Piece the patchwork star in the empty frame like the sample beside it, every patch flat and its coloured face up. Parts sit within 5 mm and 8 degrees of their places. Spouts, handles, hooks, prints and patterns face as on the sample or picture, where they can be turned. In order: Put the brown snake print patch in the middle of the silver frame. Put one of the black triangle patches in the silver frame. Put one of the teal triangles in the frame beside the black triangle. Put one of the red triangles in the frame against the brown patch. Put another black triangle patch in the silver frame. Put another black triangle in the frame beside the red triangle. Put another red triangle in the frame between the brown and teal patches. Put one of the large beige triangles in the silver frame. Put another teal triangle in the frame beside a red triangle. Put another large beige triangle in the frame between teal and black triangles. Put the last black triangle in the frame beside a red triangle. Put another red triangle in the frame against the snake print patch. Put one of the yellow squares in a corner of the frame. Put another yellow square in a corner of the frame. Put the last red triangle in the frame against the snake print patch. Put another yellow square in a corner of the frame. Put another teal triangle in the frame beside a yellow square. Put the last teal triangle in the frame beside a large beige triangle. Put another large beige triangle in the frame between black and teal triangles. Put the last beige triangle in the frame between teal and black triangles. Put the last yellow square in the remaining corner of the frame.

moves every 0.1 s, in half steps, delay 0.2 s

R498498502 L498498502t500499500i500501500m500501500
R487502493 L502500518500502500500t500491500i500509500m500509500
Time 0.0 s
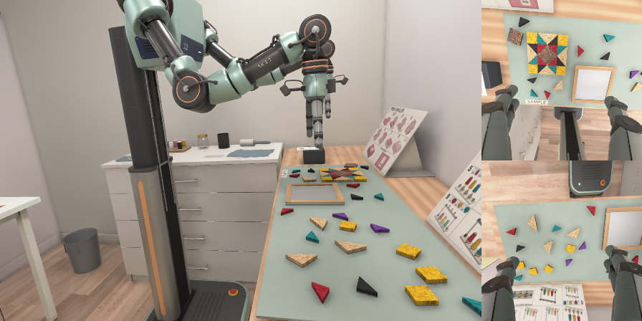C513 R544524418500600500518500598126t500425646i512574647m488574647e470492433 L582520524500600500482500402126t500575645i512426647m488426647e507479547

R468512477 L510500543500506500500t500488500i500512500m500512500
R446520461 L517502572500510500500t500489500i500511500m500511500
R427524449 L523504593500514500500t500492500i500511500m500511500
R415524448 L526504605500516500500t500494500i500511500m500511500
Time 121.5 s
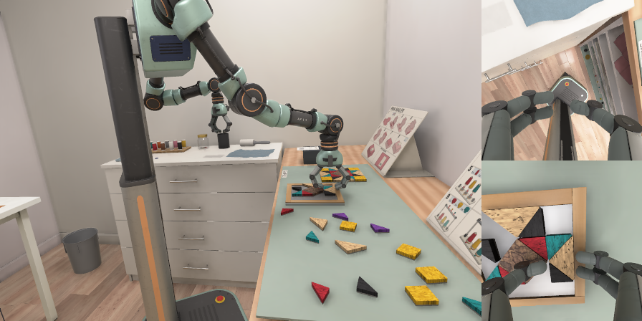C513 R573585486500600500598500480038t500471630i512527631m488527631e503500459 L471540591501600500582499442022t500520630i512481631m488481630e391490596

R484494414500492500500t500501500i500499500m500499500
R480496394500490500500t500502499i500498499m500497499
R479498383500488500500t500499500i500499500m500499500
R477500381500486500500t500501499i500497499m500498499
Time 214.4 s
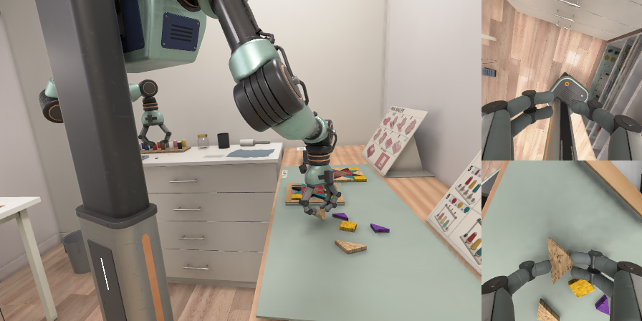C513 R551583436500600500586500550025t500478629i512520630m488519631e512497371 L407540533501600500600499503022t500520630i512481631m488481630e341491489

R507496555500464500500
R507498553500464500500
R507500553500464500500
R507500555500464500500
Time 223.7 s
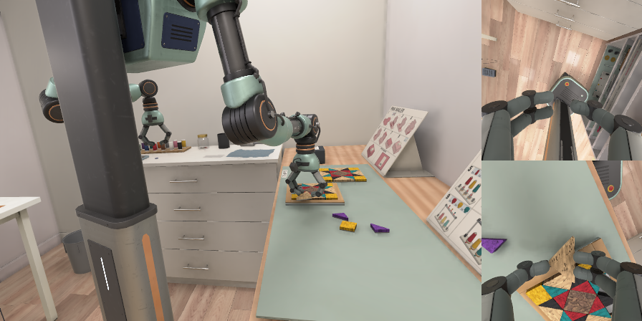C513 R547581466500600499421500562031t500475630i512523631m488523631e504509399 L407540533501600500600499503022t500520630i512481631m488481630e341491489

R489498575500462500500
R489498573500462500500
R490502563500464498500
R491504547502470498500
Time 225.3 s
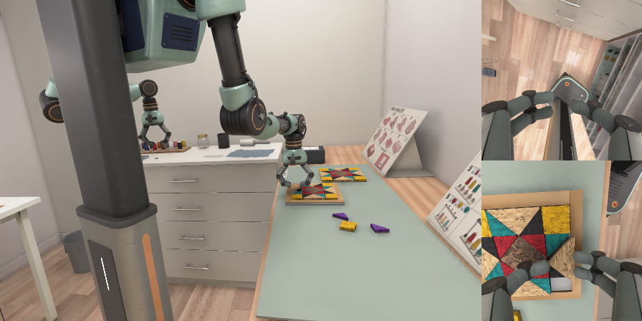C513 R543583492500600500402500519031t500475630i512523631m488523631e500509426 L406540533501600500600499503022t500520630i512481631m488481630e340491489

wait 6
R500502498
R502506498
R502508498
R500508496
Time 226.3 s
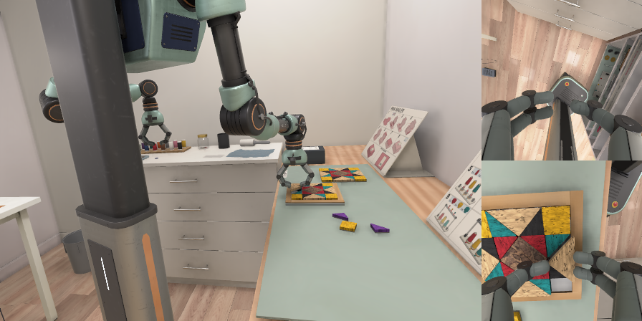C513 R543583492500600500402500519031t500475630i512523631m488523631e500509426 L406540533501600500600499503022t500520630i512481631m488481630e340491489

R500508496
R504508496
hold
Ri500496499m500497499
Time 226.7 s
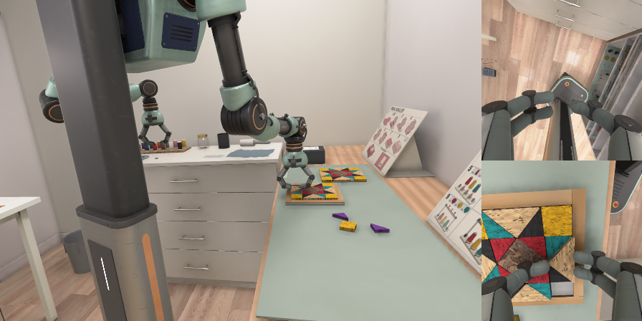C513 R544585491500600500402500519031t500475630i512523631m488523631e501509426 L406540533501600500600499503022t500520630i512481631m488481630e340491489

Rt500502500i500499500m500499500
Rt500499500i500501500m500501500
R498498498t500497500i500502500m500502500
Rt500496500i500504500m500504500
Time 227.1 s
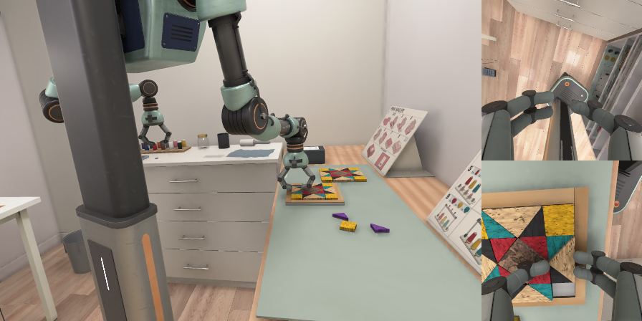C513 R544586491500600500402500519031t500475630i512523631m488523631e502509427 L406540533501600500600499503022t500520630i512481631m488481630e340491489

hold
hold
R500490498
R501482494i500501500m500501500
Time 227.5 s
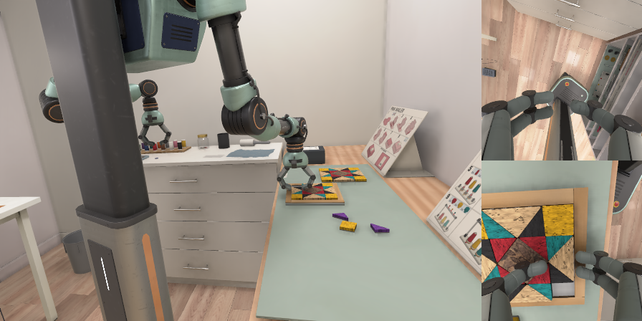C513 R544585491500600500402500519038t500472630i512527631m488527631e501509427 L406540533501600500600499503022t500520630i512481631m488481630e340491489

R509482473500504500500
R517488447500508500500
R526494422502512500500
R529496404502514500500
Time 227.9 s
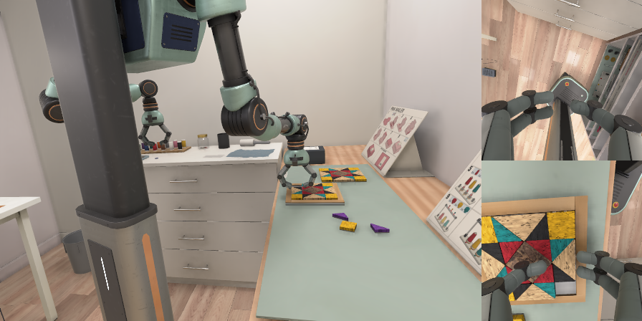C513 R545583488500600500402500521040t500471630i512528631m488528631e501510424 L406540533501600500600499503022t500520630i512481631m488481630e340491489

R532498397500514500500
R534500395500514500500
R534500397500516502500
R534498397500516502500
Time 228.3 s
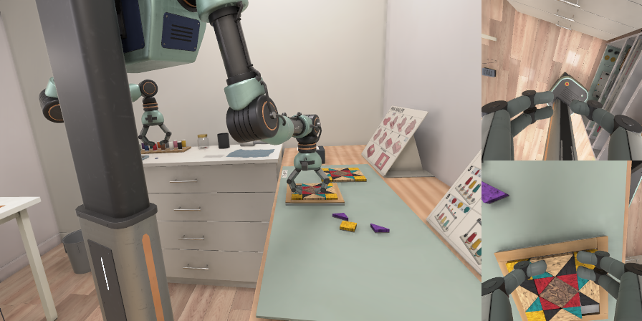C513 R551582468500600500405500530040t500471630i512528631m488528631e506510407 L406540533501600500600499503022t500520630i512481631m488481630e340491489

R534498397500516500500
R532500397500514500500
R532500397500514500500
R532500399500514500500
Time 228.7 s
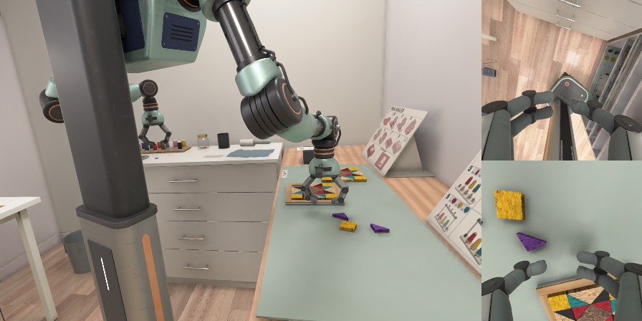C513 R558582450500600500408500540040t500471630i512528631m488528631e514504386 L407540533501600500600499503022t500520630i512481631m488481630e341491489

R527506412500514500500
R521514428500512500500
R514512457
R506506478
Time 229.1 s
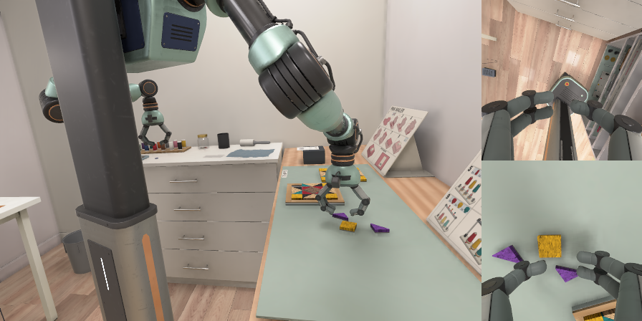C513 R565583427500600500413500550040t500471630i512528631m488528631e523492370 L407540533501600500600499503022t500520630i512481631m488481630e341491489

hold
hold
R500500498500502500500
hold
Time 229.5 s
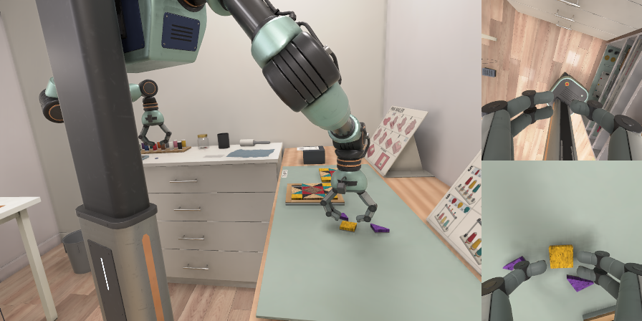C513 R566585423500600500414500551040t500471630i512528631m488528631e525489367 L407540533501600500600499503022t500520630i512481631m488481630e341491489

hold
R498498500
hold
R498502500
R500512500498500498500
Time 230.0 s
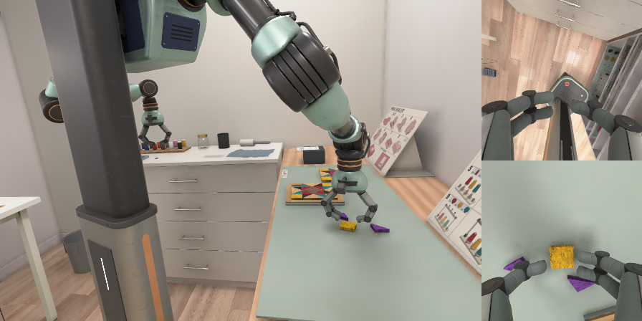C513 R566585423500600500415499552040t500471630i512528631m488528631e525489367 L407540533501600500600499503022t500520630i512481631m488481630e341491489

R500520500
R498520500
R498514500t500506500i500494500m500494500
R498504500
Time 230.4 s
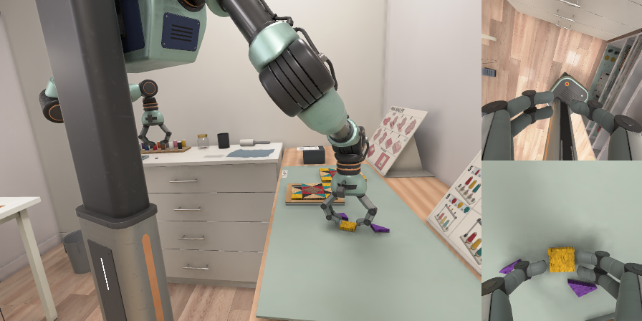C513 R566588423500600500415501552040t500471630i512528631m488528631e523491368 L407540533501600500600499503022t500520630i512481631m488481630e341491489

Ri500494500m500494500
Rt500499499i500499499m500499499
Rt500501498i500498499m500498499
R500500498t500502498m500498499
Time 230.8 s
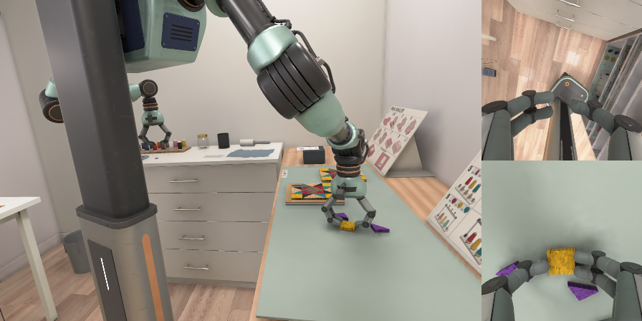C513 R566589423501600500415501552032t500474631i512523631m488523631e523492369 L407540533501600500600499503022t500520630i512481631m488481630e341491489

Rt500504498i500498499m500497499
Rt500504499i500497499
R498496498
R498490500502498502500t500505498i500496499m500496499
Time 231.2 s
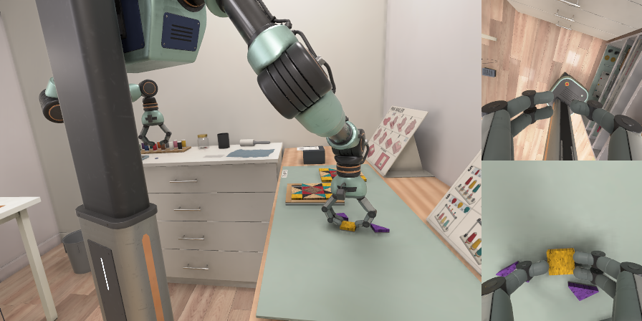C513 R567589423500600500415501552032t500474629i512523631m488523631e523492369 L407540533501600500600499503022t500520630i512481631m488481630e341491489

R498484500502496502500
R500480504500494500500t500506498i500495499m500495499
R497474510500492500500
R494472524500492500500
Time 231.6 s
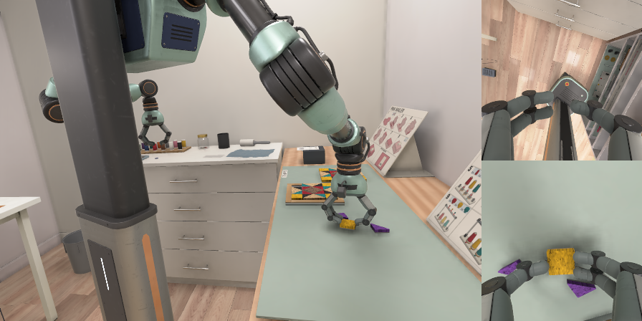C513 R566587423500600500414499551032t500474630i512523631m488523631e524491368 L407540533501600500600499503022t500520630i512481631m488481630e341491489

R490474539500492500500
R484482561500490500500
R480488578500490500500
R477494590500490500500
